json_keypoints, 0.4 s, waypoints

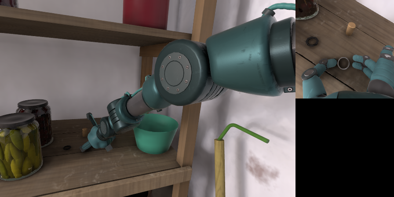R 397 839 12, 31 70 -65, 95 -22 22, 40, tips 0 -30 128, 35 99 132, 12 28 130, -12 28 130, -35 99 132. Camera -93 353 406, 88 41 -25, 43 -90 7
{"arm": {"points": [359.3, 755.1, 89.3, 368.3, 845.6, 5.5, 424.9, 832.2, 18.3], "thumb": [0.0, -30.0, 128.0], "index": [34.5, 98.9, 132.4], "middle": [11.5, 27.7, 130.4], "ring": [-11.5, 27.7, 130.4], "little": [-34.5, 98.9, 132.4]}}

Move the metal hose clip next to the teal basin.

{"arm": {"points": [358.8, 755.0, 87.4, 374.2, 844.1, 5.1, 419.1, 833.5, 15.5], "thumb": [0.0, -22.1, 128.0], "index": [34.5, 102.5, 128.9], "middle": [11.5, 20.7, 130.4], "ring": [-11.5, 20.7, 130.4], "little": [-34.5, 102.5, 128.9]}}
